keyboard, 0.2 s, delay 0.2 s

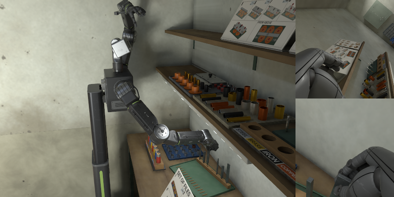R 384 839 1436, -15 90 40, 92 -2 39, 0, tips 13 31 104, 20 45 105, 6 44 105, -8 34 50, -18 33 46. L -56 28 1515, 40 80 -46, -34 59 73, 81, tips 13 10 103, 18 -89 104, 3 -90 105, -11 -90 102, -24 -88 86. Base. Camera 1816, -1 32 95, 100 2 0

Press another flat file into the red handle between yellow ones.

R> a38 r5 w29 i3 e1 l1 x1 ring 0 1 -2 little 0 1 -1
